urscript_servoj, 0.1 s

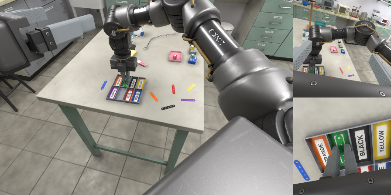R joints 104 24 -124 71 -67 22 4, 627 -295 19, -1 1 -100, -73 -69 0, 9. L joints 97 18 -51 135 -62 -32 -39, 409 -86 415, 40 -91 -11, -91 -41 7, 110. Torso joints 620. Camera 114 -46 514, 54 -39 -74, -59 -81 0
servoj([1.8144, 0.4271, -2.1707, 1.2414, -1.1615, 0.3854, 0.0684]) # right
rq_move(233) # right
servoj([1.6994, 0.3073, -0.8910, 2.3578, -1.0771, -0.5633, -0.6879]) # left
rq_move(0) # left
set_torso([0.620])

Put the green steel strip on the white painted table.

servoj([1.8134, 0.4265, -2.1716, 1.2388, -1.1607, 0.3862, 0.0669]) # right
rq_move(222) # right
servoj([1.6992, 0.3072, -0.8910, 2.3572, -1.0769, -0.5631, -0.6887]) # left
